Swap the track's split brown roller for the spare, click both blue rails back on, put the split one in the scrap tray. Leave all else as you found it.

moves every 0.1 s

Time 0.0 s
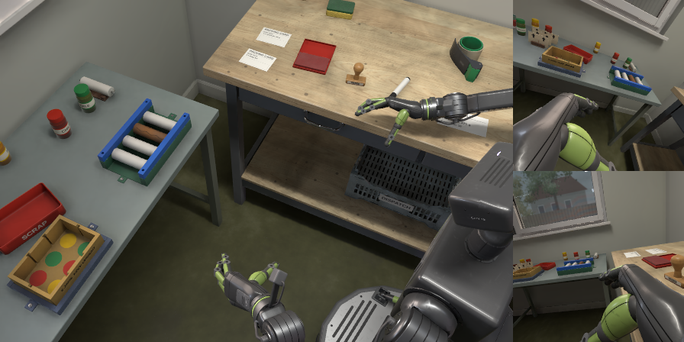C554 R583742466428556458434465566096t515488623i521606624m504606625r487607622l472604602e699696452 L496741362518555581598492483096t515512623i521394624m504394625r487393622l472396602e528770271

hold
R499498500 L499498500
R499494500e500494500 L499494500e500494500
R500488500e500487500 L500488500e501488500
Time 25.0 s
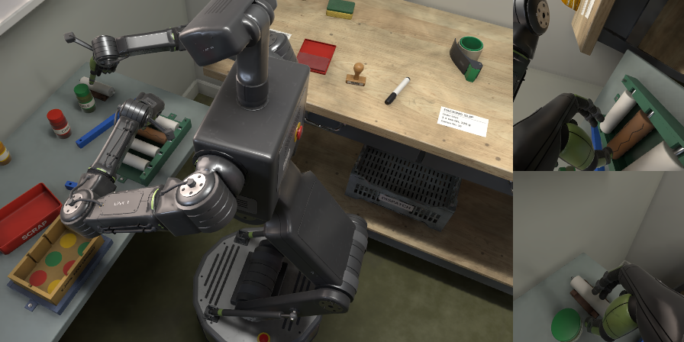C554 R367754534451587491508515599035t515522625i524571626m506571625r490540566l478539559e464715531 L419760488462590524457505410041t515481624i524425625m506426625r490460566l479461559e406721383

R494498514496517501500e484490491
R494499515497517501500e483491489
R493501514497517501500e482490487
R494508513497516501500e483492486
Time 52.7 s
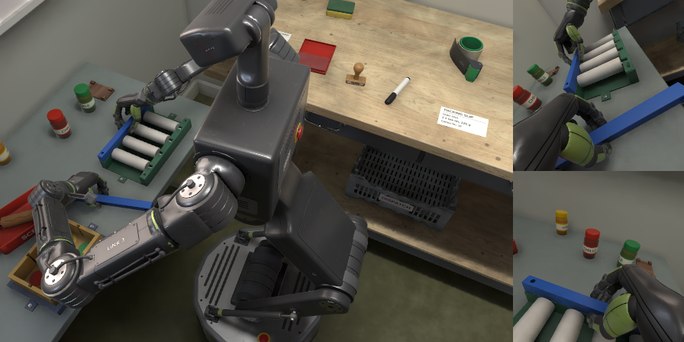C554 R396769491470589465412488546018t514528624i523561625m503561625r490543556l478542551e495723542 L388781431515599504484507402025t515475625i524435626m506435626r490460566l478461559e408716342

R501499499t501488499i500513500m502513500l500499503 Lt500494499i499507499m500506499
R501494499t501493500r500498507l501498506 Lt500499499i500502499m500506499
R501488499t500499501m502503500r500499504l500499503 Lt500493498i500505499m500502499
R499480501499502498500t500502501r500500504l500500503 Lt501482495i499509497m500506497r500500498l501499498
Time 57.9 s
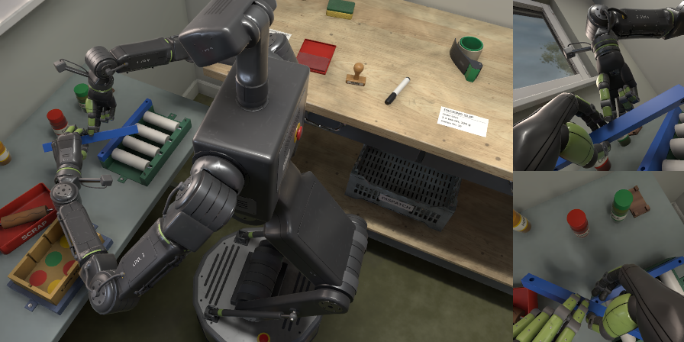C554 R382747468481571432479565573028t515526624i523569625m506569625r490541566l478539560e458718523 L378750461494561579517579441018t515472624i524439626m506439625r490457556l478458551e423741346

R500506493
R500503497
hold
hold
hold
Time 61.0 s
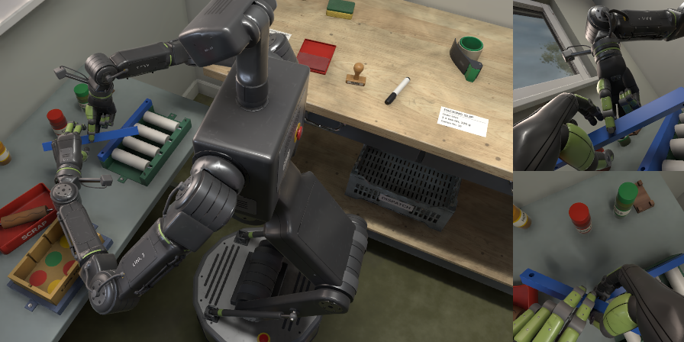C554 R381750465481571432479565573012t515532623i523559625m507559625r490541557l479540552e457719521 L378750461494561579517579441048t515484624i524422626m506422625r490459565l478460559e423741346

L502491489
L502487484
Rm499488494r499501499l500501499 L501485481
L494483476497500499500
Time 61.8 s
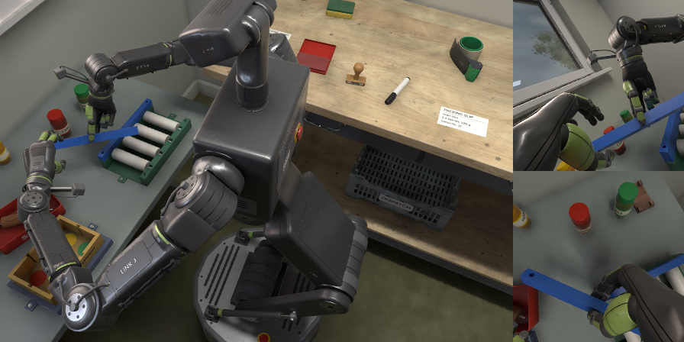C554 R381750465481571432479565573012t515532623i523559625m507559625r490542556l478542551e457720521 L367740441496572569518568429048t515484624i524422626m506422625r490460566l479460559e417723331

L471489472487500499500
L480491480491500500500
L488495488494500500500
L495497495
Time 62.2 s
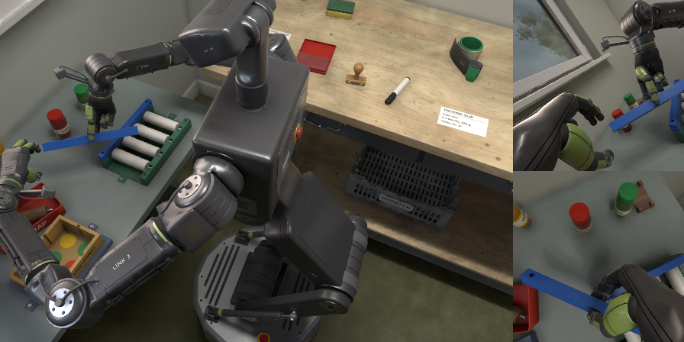C554 R381750465481571432479565573012t515532623i523559625m507559625r490542556l478542551e457720521 L357737431497582558518557420048t515484624i524422626m506422625r490460566l479460559e414715330

hold
hold
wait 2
L502499502
hold
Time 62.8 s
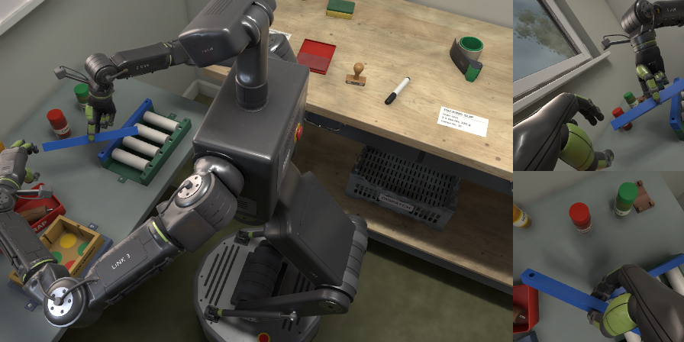C554 R381750465481571432479565573012t515532623i523559625m507559625r490542556l478542551e457720521 L357737430497582557518557420048t515484624i524422626m506422625r490460566l479460559e413714330

hold
hold
R503499503502497502500
R505501506504494504500
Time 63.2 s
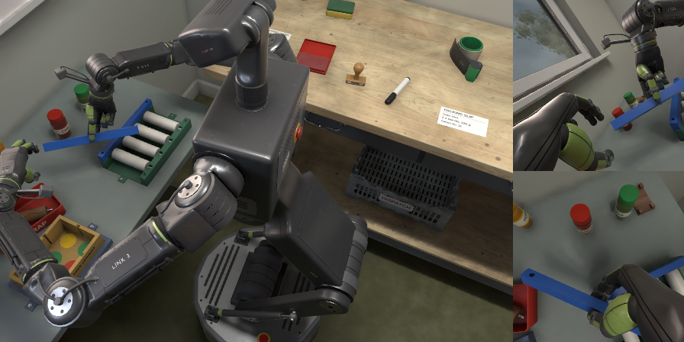C554 R382750466482572433475563574012t515532623i523559625m507559625r490542556l478542551e458719522 L357737431497582557518557420048t515484624i524422626m506422625r490460566l479460559e413714330

R506502509507491506500
R507502512509488507500i499488496r500501500
R508502512509487507500
R509503512509487507500
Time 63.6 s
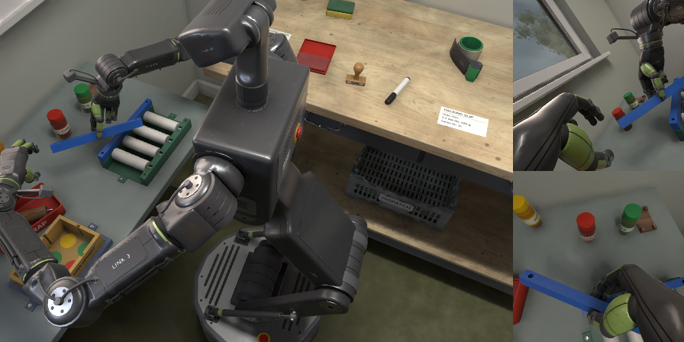C554 R385752471486579440456549575012t515532624i525559626m507559625r490543556l478542551e462719527 L357737431497582557518557420048t515484624i524422626m506422625r490460566l479460559e413715330

R508503512510487508500
R508503511510488508500
R508502511509488507500
R508503511509487507500
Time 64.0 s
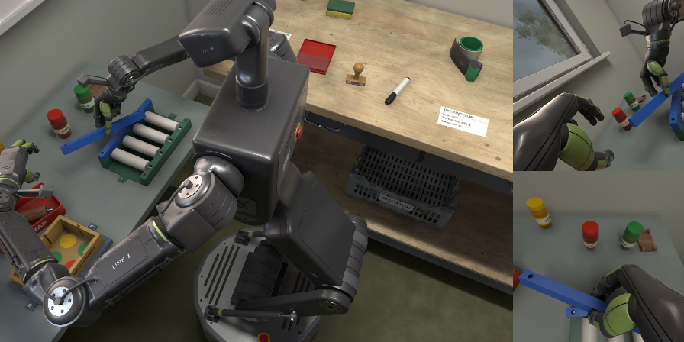C554 R388754476487586450437532571012t515532624i525559626m507559625r490543556l478542551e467718532 L357737431497582557518557420048t515484624i524422626m506422625r490460566l479460559e413715330

R508503511510487508500
R509503511510487508500
R509503511509488507500
R508503511509488507500
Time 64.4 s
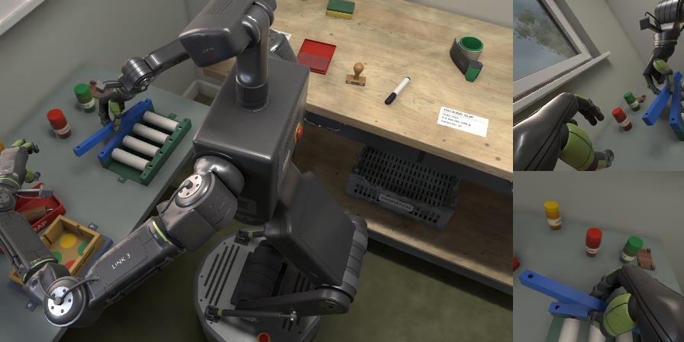C554 R391756481486591461422514561012t515532624i525559626m507559625r490543556l478542551e474717537 L357737431497582557518557420048t515484624i524422626m506422625r490460566l479460559e413715330

R508503511510487508500
R509503511509488507500
R507502510507490506500
R505502507506492505500
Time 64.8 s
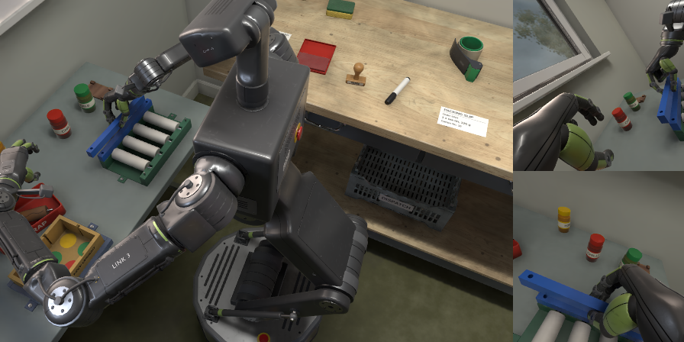C554 R394758486483594470412499547012t515532624i525559626m507559625r490543556l478542551e481715541 L357737431497582557518557420048t515484624i524422626m506422625r490460566l479460559e413715330

R503501504
R502499501
hold
hold
B499500500
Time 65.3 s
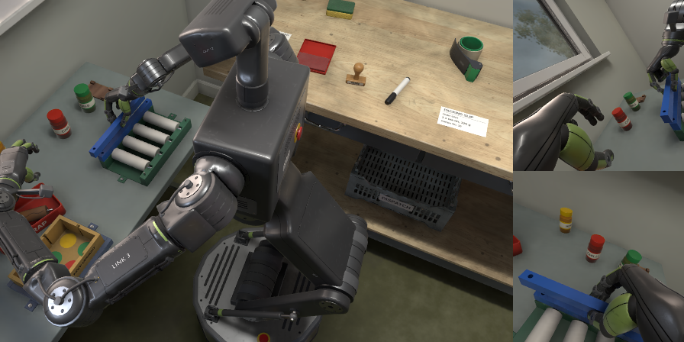C554 R394758487482594472411497545012t515532624i525559626m507559625r490543556l478542551e482715542 L357737431497582557518557420048t515484624i524422626m506422625r490460566l479460559e413715330

B491500500
B477500500
B462500500
B452500500
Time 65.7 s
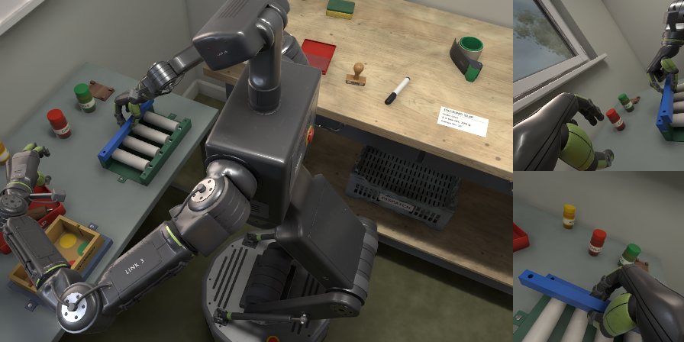C554 R405758483482594471411497545012t515532624i525559626m507559625r490543556l478542551e491715539 L368737427497582557518556420048t515484624i524422626m506422625r490460566l479460559e422714327

B445500501
B446500501
B452500500
B463500500
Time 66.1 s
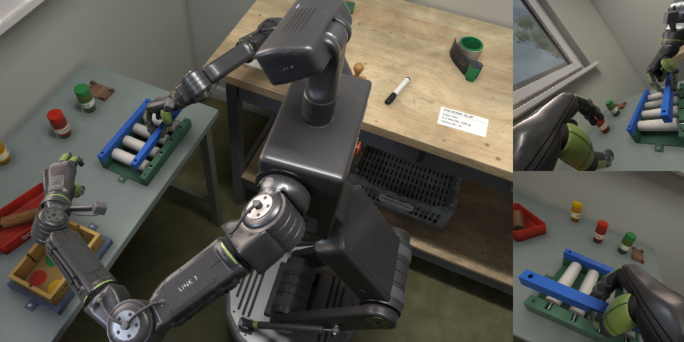C554 R428758475482594472411496545012t515532624i525559626m507559625r490543556l478542551e513715531 L391737419496582557518557420048t515484624i524422626m506422625r490460566l479460559e444715320

B478500500
hold
hold
Rt504523492m499487494
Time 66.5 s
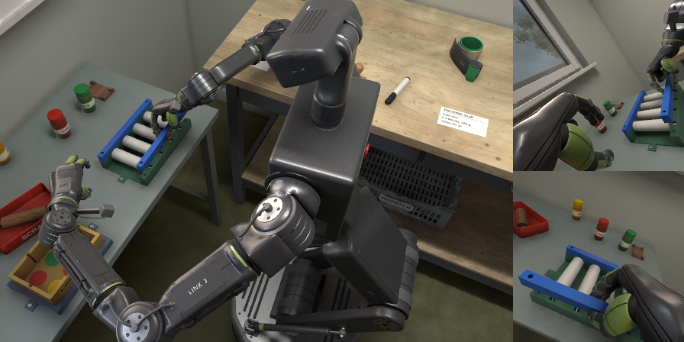C554 R430758475482594471411497545012t515532624i525559626m507559625r490543556l478542551e518715529 L393737419497582557519557420048t515484624i524422626m506422625r490460566l479460559e449715318

hold
hold
hold
hold
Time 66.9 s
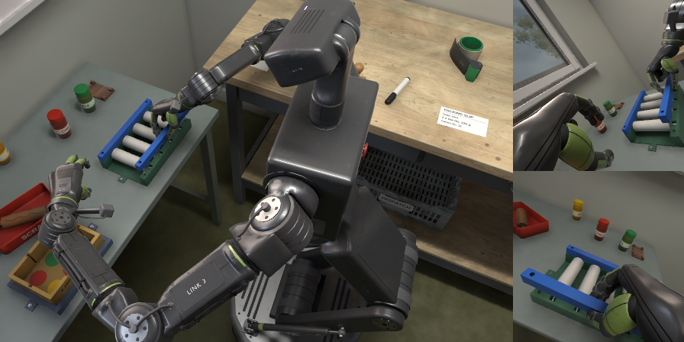C554 R430758474482594472411497545012t516531624i525559626m507558625r490543556l478542551e518715530 L393737418496582557518557420048t515484624i524422626m506422625r490460566l479460559e449714318

hold
hold
hold
R501506501
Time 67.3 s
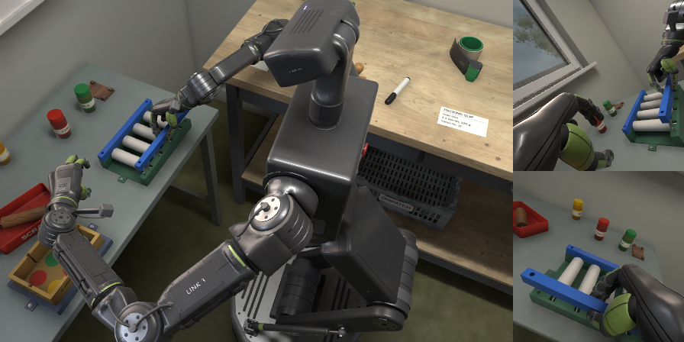C554 R430758475482594471411497545012t516531624i525559626m507558625r490543556l478542551e518715529 L393737418497582557518557420048t515484624i524422626m506422625r490460566l479460559e449715318

R501512502500499501500
R501515502
R500515503500499500500
R500513501
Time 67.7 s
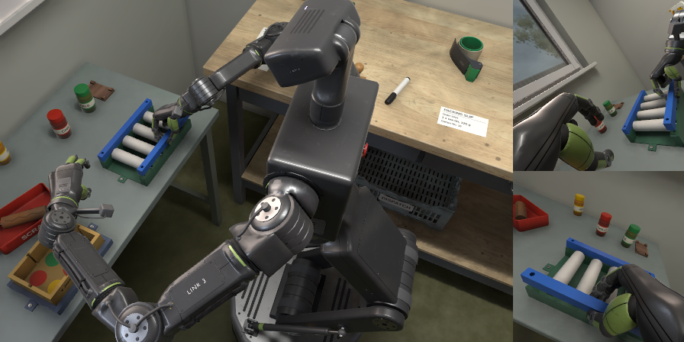C554 R430766476482594471410497544012t516531624i525559626m507558625r490543556l478542551e519718529 L393737418497582557518557420048t515484624i524422626m506422625r490460566l479460559e449715318

R501509500
R501507500
R501505500
R501503500
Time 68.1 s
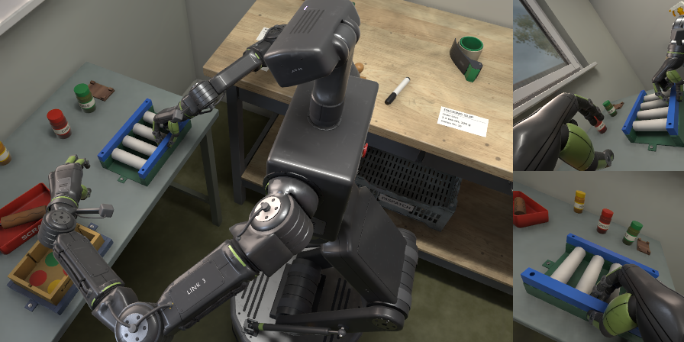C554 R429769476482594471410496544012t516532624i525559626m507558625r490543556l478542551e520719528 L393737418497582557518557420048t515484624i524422626m506422625r490460566l479460559e449715318

hold
hold
Rt504534484i496484493m498483490
Rt504536482i496482492m498482489
R502504500t505538481i496480492m500480489
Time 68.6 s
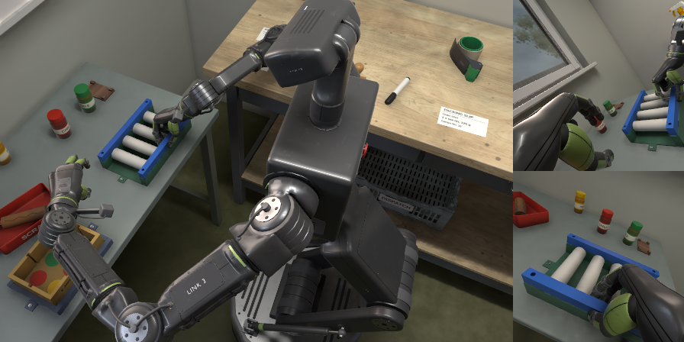C554 R429769475482594471410496544011t515532624i524558625m504558624r490543556l478542551e520719528 L393737418497582557518557420048t515484624i524422626m506422625r490460566l479460559e449715318

R503507501m501481490
R504510500i494481492
R504514500
R505517500
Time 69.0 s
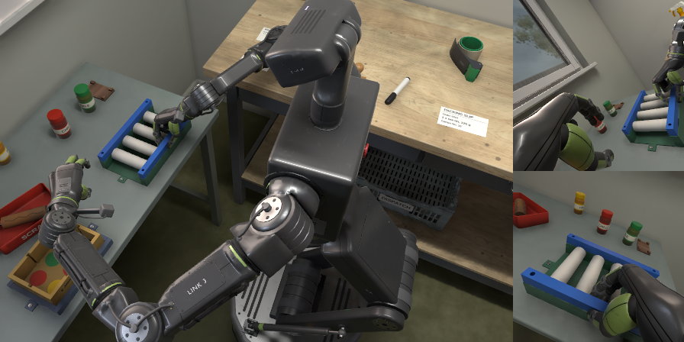C554 R429769476481594471410495544011t516533623i524559626m505558624r490543556l478542551e520720528 L393737418496582557518557420048t515484624i524422626m506422625r490460566l479460559e449715318

R505519501i495479491m500481491
R505520501
hold
hold
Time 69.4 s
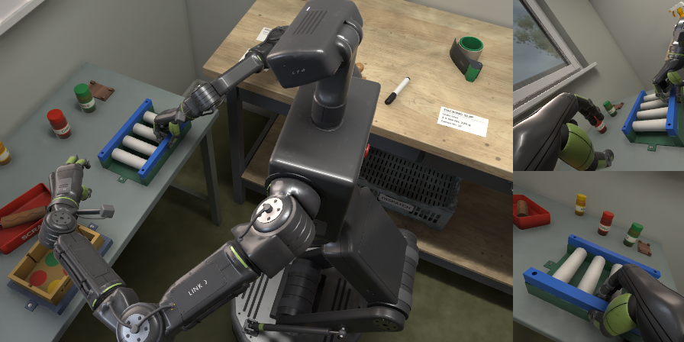C554 R429770475480593471410494543010t515533623i516559625m504559624r490543556l478542551e520720528 L393737418496582557518557420048t515484624i524422626m506422625r490460566l479460559e449715318

hold
R505513502
R503507502
R502501502
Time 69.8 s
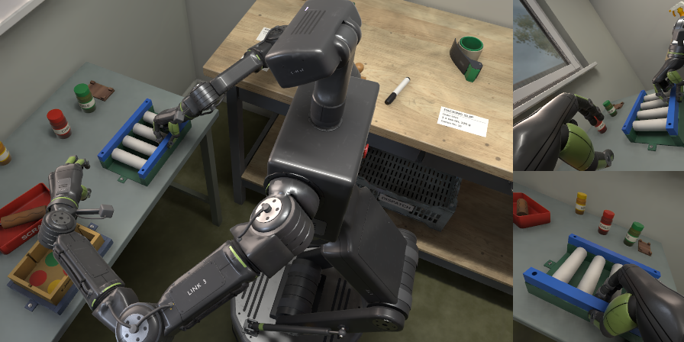C554 R429769475482594471410496543011t515533623i517559626m504559625r490543556l478542551e520720528 L393737418497582557518557420048t515484624i524422626m506422625r490460566l479460559e449715318

R502496502
R502495502
hold
hold
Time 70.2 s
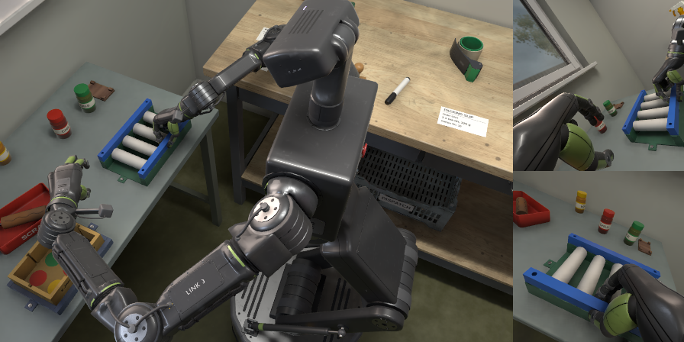C554 R429769475483594471410497543011t514533623i516559626m504559625r490543556l478542551e519720528 L393737418497582557518557420048t515484624i524422626m506422625r490460566l479460559e449715318

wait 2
R502497502t504525490i503483493m501487493
R502499502t501506498i501496499m501497499
Rt500499500i499502500m500501500
Rt500497500i499504500m499503500
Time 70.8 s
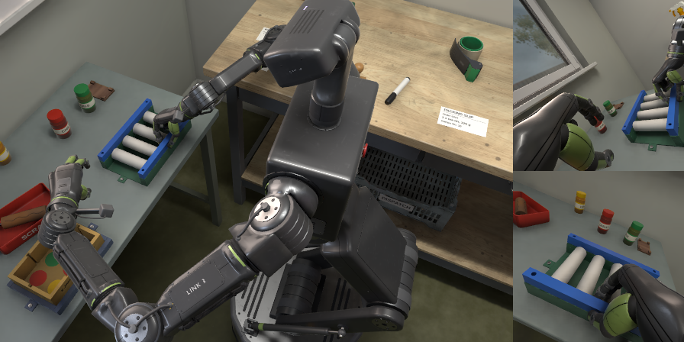C554 R430769475482594471410496544015t515531624i517562626m504561626r490543556l478542551e520720528 L393737418497582557518557420048t515484624i524422626m506422625r490460566l479460559e450714318

Rt500494500i498506500m499506500r500499501l500500501
R501498501t500489500i502511499m501512499r500498504l500498503
R500493501t500492501i504508500m502513500r500499503l501498505
R501486502501500501500t500496501i504505500m503511500r500499506l501499503
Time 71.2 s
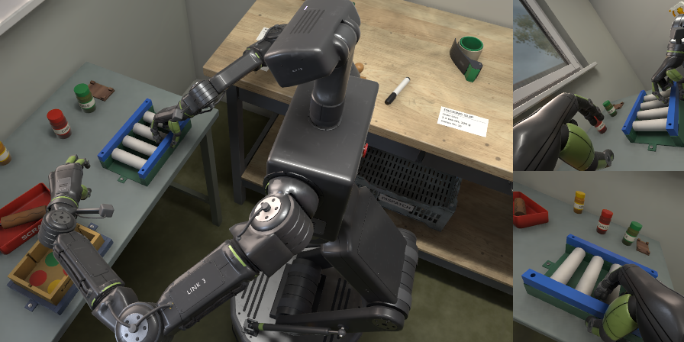C554 R430767476482594471410496544036t514522624i519571626m505574625r490542559l478540554e520719528 L393737418497582557518557420048t515484624i524422626m506422625r490460566l479460559e449715318

R507477504504501502500i504501500m502501500l501498503
R513471507508502503500t501501500i503500500m501497500r500500504l501498503
R518463511512503505500r500500502
R522458513514504506500i501500500m500498500r500500502l500500502
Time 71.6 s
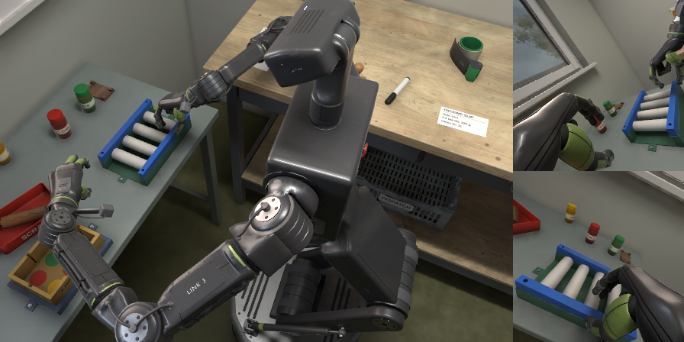C554 R436753480475596486413484546035t515522624i523572626m507572625r490541564l479538558e522714531 L393737418497582557518557420048t515484624i524422626m506422625r490460566l479460559e449715318

R523464514515505506500
R521475513514505506500r500500502e505488506
R516489508511503504500r500499501l500500501e499480506
R511500506507502503500e496473506
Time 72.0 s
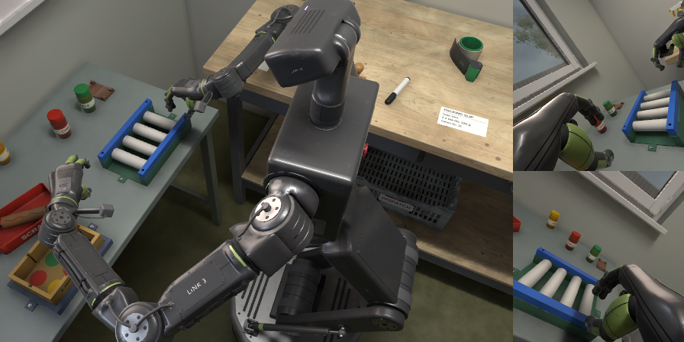C554 R443745485467594505417469547034t515522624i523572626m507572625r490540566l478539559e524707535 L393737418497582557518557420048t515484624i524422626m506422625r490460566l479460559e449715318

R506503504504501501500e495479503
hold
hold
R501499500
